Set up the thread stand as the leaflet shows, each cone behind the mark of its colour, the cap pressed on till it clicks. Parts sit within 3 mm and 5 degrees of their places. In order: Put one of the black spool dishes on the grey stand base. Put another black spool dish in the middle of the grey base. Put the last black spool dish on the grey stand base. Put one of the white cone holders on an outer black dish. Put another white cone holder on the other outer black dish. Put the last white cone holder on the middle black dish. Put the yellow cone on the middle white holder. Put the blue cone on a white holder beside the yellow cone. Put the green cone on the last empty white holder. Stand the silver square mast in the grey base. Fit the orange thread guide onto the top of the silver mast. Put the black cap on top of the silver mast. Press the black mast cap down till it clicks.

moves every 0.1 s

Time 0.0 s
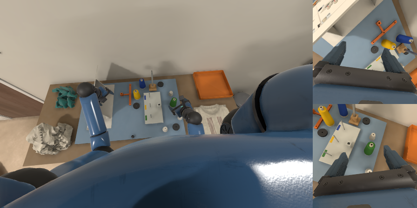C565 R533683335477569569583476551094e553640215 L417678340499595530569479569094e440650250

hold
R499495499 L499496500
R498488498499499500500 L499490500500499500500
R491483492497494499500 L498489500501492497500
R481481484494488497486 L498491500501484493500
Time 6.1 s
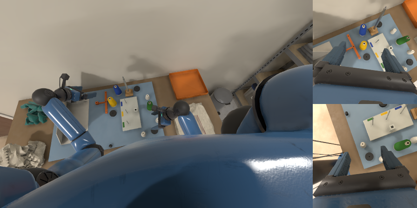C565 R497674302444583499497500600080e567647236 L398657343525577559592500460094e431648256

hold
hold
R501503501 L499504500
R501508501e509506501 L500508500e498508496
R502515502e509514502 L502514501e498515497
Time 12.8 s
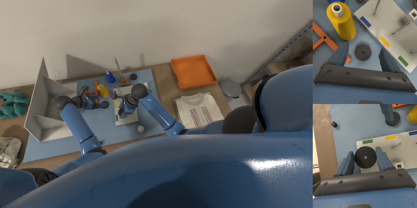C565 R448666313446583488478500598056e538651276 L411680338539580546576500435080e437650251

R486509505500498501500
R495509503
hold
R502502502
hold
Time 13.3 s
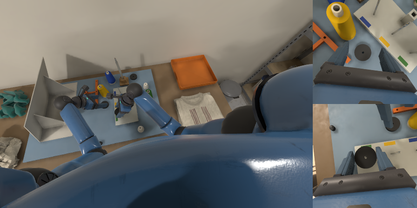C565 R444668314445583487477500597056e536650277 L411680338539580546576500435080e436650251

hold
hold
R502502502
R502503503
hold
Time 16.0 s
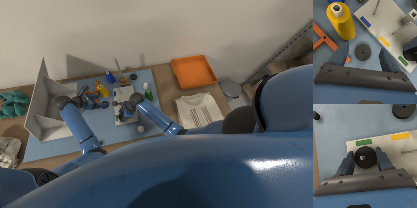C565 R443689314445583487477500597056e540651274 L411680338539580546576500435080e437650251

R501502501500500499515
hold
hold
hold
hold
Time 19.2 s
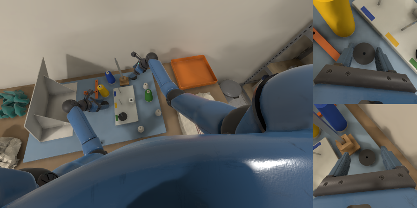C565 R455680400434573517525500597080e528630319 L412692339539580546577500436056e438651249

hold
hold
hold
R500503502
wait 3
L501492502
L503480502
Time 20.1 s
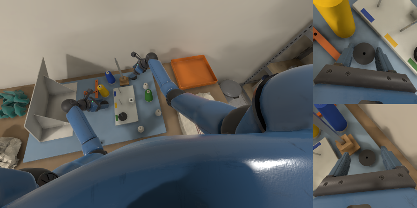C565 R455680400434573517525500597080e528630319 L412689339539580546577500436056e438651249

L508468501
L514459501500499500500
L520455502500498500500
L527456502499498500500
L534466502
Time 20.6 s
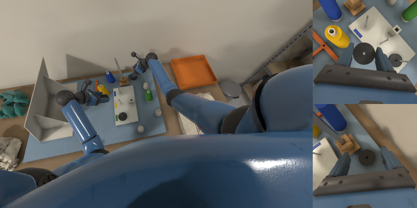C565 R455680400434573517525500597080e528630319 L420668339537580547578500438056e439651250

L539478502500499500500
L543493501500498500500
L543506501
L531515501500499499500
L516517501
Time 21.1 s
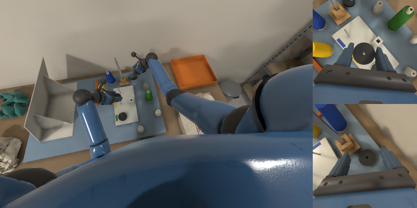C565 R454680400434573517525500597080e528630319 L441666339536580548580500440056e445652245

L506512501
hold
hold
hold
L502504502
L502507502500499500500
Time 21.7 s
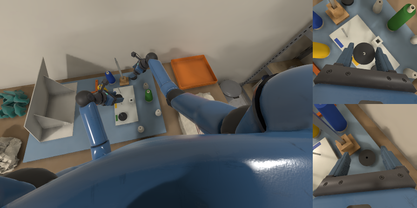C565 R455680400434573517525500597080e528630319 L442668339536580548580500440056e446652243

L501508502
L501509501
L501512501
L500515501
L500519502
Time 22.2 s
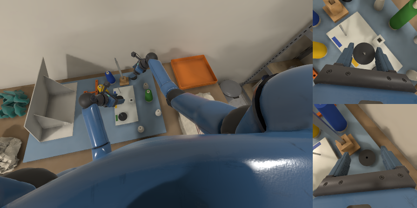C565 R455680400434573517525500597080e528630319 L442674339536580548580500441056e447652241

L501524502
L501527501
L501527501
L500521501
L500515501
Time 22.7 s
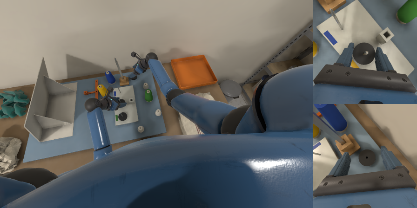C565 R455680400434573517525500597080e528630319 L442686339536580548581500441056e448653238

L501511501
L501507501
L501504501
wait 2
L501502501500500500515
hold
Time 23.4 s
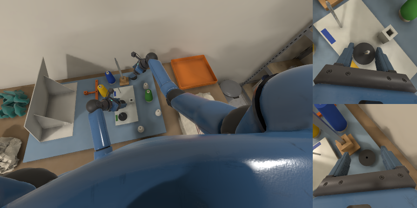C565 R455680400434573517525500597080e528630319 L442689339536580549581500441056e448653238

hold
hold
hold
hold
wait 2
R499508502 L498493498
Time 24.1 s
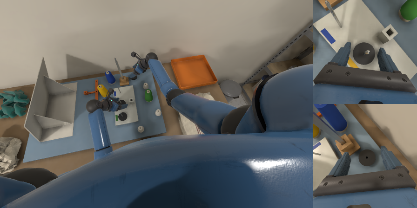C565 R455680400434573517525500597080e528630319 L442689339536580549581500441071e448653237

R497515503 L496483494500501501500
R497522503 L496473488499503501500
R498526502 L499468482499505500492
R498522502 L509473476499506500500
R499515503500500500472 L520481472499507501500
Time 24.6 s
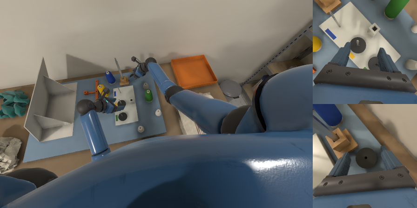C565 R453690400434573517525500597080e526627322 L444674329538581545576500435071e449653235

R500510502 L530487468499509501500
R500506502 L537490466499509501500
L539492464499509500500
R500503503 L539492464499510500500
L539492464499510501500
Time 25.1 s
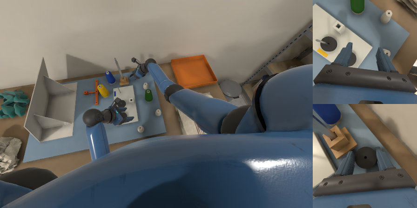C565 R453692400434573517525500597057e525626323 L463668309544582537563501423063e452651219

L537493466499509501500
R500503502500500500495 L532498471499508500500
L526506477499507500500
L518519485499506500500
L511530492499505500500
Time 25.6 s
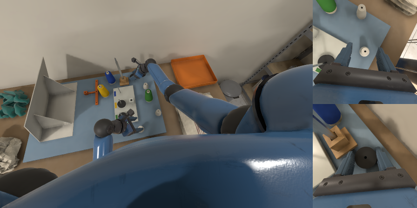C565 R453692400434573517525500597057e525626323 L477671295547583530553501415063e448648205

L505531497499504500500
L502525499499503500500
L502514501
hold
L501501501
hold
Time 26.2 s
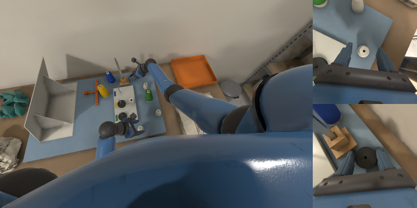C565 R453692400434573517525500597057e526626323 L478679294548583528550500413063e447647202

R500501502
R501494502
R503486500
R510479492
R518476483
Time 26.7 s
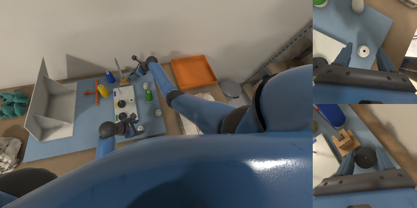C565 R455685398434573517525500597057e528631318 L478679294548583528550500413063e448647202

R525477474
R529481468
R525483464
R517484463
R501485466
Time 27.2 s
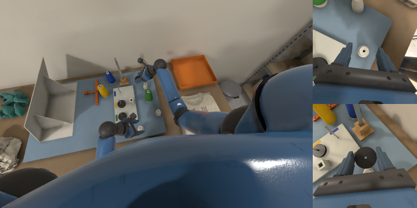C565 R467672378434573518526500597057e538645299 L478679294548583528550500413063e447647202

R485486470
R470487477
R461488482
R458491487
R461497491
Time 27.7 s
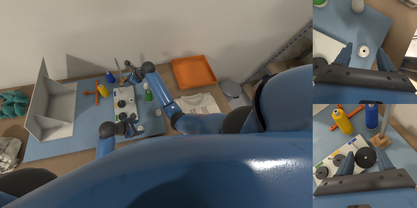C565 R451666367434573517525500597057e533646295 L478679294548583528550500413063e447647202

R472504495
R485510498
R494508500
hold
hold
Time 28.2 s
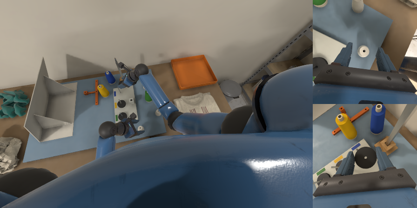C565 R442668365434573517525500597057e530645295 L478679294548583528550500413063e447647202

hold
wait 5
R496501500
R491502497
R486502495
R483502493
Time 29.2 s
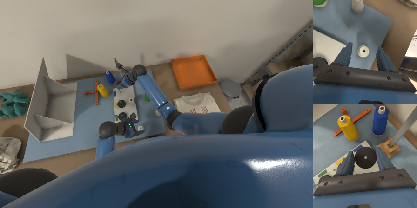C565 R439668364434573517525500597057e528644295 L478679294548583528550500413063e447647202

R484502494
R488502496
R495504499
R500505501
R501507501
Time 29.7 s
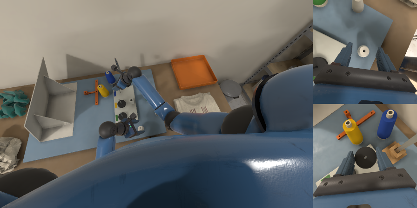C565 R433669361434573517525500597057e526643295 L478679294548583528550500413063e447647202

R501509501
R500511501
R501515501
R501520501
R501524502
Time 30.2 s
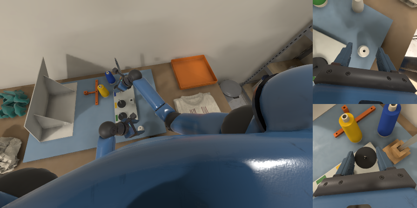C565 R433675361434573517525500597057e527644294 L478679294548583528550500413063e447647202

R501527502
R501527501
R501522501
R500516501
R500511501
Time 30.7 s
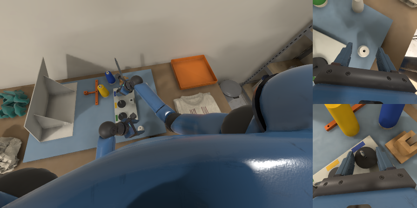C565 R433687361434573517525500597057e527644293 L478679294548583528550500413063e447647202

R501507502
R501504502
hold
hold
R501502501500500500514
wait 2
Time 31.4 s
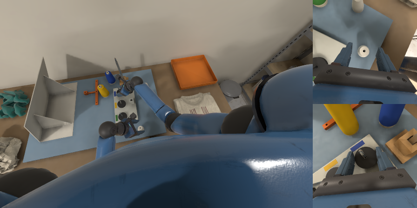C565 R433689361434573517525500597062e527644293 L478679294548583528550500413063e447647202

hold
hold
hold
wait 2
R506494501 L502508502
R514485502 L503515502
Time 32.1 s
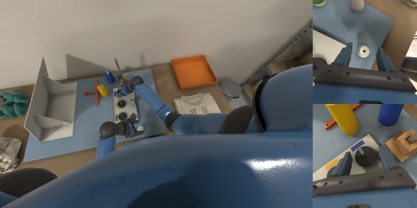C565 R434687361434573517525500597071e528645293 L478681295548583528550500413063e447647202

R527482507500501499500 L504522502500501500500
R540483512499502499492 L504526502
R548487516499502499500 L503522502
R551491518499502498500 L502516502500500500472
R552493520499502498500 L502510502
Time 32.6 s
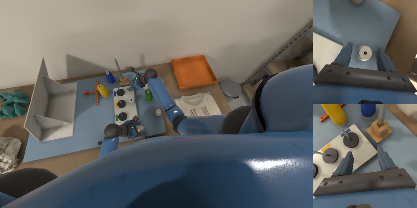C565 R458677368436575519529500596063e536647291 L479692295549583527549500413063e447647202

R552494520499502498500 L501505501
R548496519500502498500 L501503501
R542501516500502498500
R529509511
R515514507
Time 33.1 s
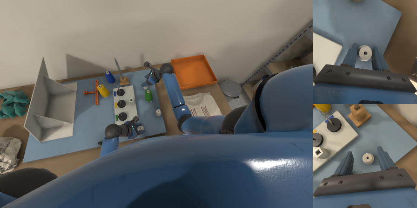C565 R479677376439576520531500595063e543648292 L479692295549583527549500413039e447647202

R506512504
L501501501500500500495
hold
hold
hold
L501492502
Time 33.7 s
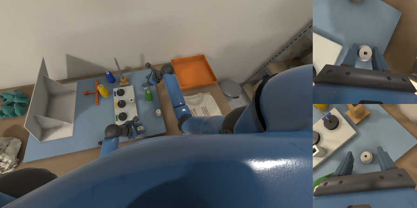C565 R480679376439576521531499595063e543648292 L479692295549583527549500413039e447647201

L498482503500499500500
L490473509500495500500
L481469515500491500500
L472470522499488500500
L465473527499486501500
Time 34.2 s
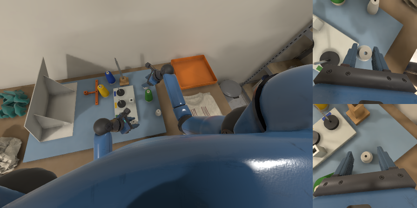C565 R480679376439576521531499595063e543648292 L470678301546583533559500419039e451648206

L461475529500484501500
L461477528500484500500
L465482525500486500500
L471488522500489501500
L481499515500493501500
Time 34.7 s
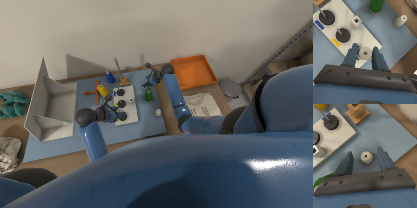C565 R480679376439576521531499595063e543648291 L449665315534583545579500439039e453652221

L490509509500496500500
L496508505500498500500
hold
hold
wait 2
L501505502
